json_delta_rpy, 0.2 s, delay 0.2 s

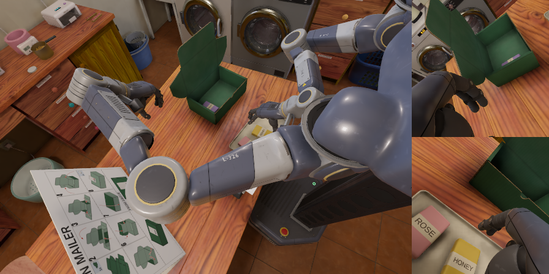R 272 36 879, 0 0 -100, 100 8 0, 94, tips 15 -8 124, 24 101 126, 6 102 125, -10 41 66, -22 39 60. L 557 299 1044, 2 0 -100, -19 98 0, 41, tips 15 -19 124, 24 -75 125, 6 -75 125, -10 -40 66, -21 -39 60. Base. Camera 121 453 1550, 39 -31 -87, -75 -65 -10

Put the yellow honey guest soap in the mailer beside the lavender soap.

{"right": {"position": {"x": -2.5, "y": 0.5, "z": -18.2}, "rotation": {"roll": 0.0, "pitch": 0.0, "yaw": 0.5}}, "left": {"grip": 0.42}}
